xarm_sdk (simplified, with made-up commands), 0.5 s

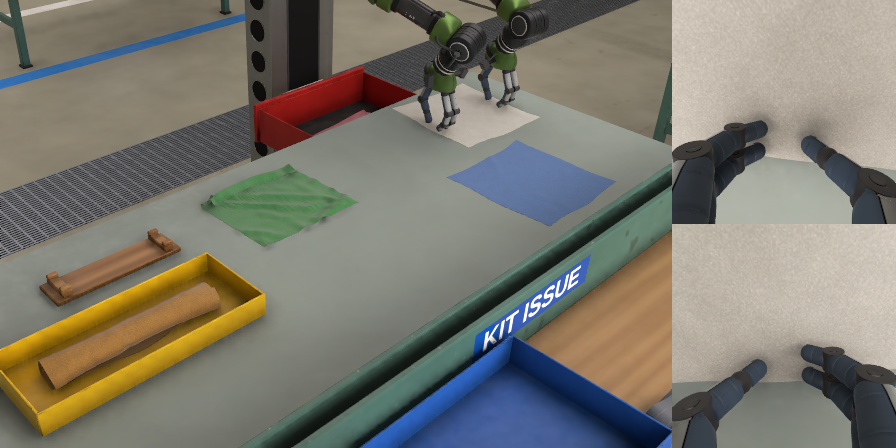R 492 -54 817, 0 0 -100, 100 -8 0, 31, tips 0 -25 146, 12 24 146, -12 24 146. L 509 171 818, 0 0 -100, -100 8 0, 32, tips 0 25 145, 12 -24 146, -12 -24 146. Base. Camera 1651 -1557 1724, -59 59 -54, 70 72 2
right.set_servo_cartesian([491.7, -54.1, 817.2, -179.8, 0.0, 85.4])
right.set_gripper_position(212)
right.move_thumb(0.0, -24.7, 145.6)
right.move_index(11.5, 24.0, 146.4)
right.move_middle(-11.5, 23.6, 146.4)
left.set_servo_cartesian([509.0, 170.6, 817.7, 179.9, 0.2, -94.5])
left.set_gripper_position(213)
left.move_thumb(0.0, 24.7, 145.2)
left.move_index(11.5, -23.6, 146.4)
left.move_middle(-11.5, -24.3, 146.4)
base.move(0.0, 0.0, 0.0)

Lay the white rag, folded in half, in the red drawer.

right.set_servo_cartesian([491.7, -54.2, 813.9, -179.8, 0.0, 85.4])
right.set_gripper_position(222)
right.move_thumb(0.0, -25.7, 145.6)
right.move_index(11.5, 24.1, 146.4)
right.move_middle(-11.5, 24.0, 146.5)
left.set_servo_cartesian([508.5, 171.1, 813.2, 179.9, 0.2, -94.5])
left.set_gripper_position(221)
left.move_thumb(0.0, 24.8, 145.1)
left.move_index(11.5, -24.4, 147.1)
left.move_middle(-11.5, -23.8, 146.4)
base.move(0.1, 0.2, 0.0)
